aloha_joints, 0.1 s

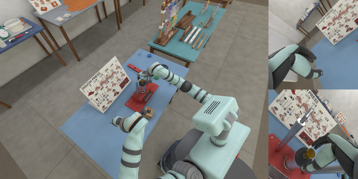R joints 96 24 -22 69 76 -120 67, 706 -60 226, 0 0 -100, 98 20 0, 58, tips 13 4 105, 18 75 106, 4 75 106. L joints 145 93 -81 109 138 -128 110, 498 310 382, 0 0 -100, -93 -37 0, 33, tips 12 -17 104, 17 -62 105, 4 -62 105. Torso joints 104. Base. Camera 283 378 1019, 43 -35 -83, -69 -73 -5
[2.527, 1.625, -1.409, 1.897, 2.401, -2.232, 1.923, 0.41, 0.012, -0.017, 0.104, 0.017, -0.062, 0.105, 0.004, -0.062, 0.105, 1.683, 0.427, -0.376, 1.212, 1.325, -2.101, 1.173, 0.73, 0.013, 0.004, 0.105, 0.018, 0.075, 0.106, 0.004, 0.075, 0.106, 0.104, 0.000, 0.000, 0.000]

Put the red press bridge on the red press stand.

[2.527, 1.625, -1.409, 1.898, 2.401, -2.233, 1.923, 0.41, 0.012, -0.016, 0.104, 0.017, -0.063, 0.105, 0.004, -0.063, 0.105, 1.711, 0.429, -0.368, 1.196, 1.346, -2.124, 1.177, 0.72, 0.013, 0.004, 0.105, 0.017, 0.075, 0.106, 0.004, 0.075, 0.106, 0.104, 0.000, 0.000, 0.000]
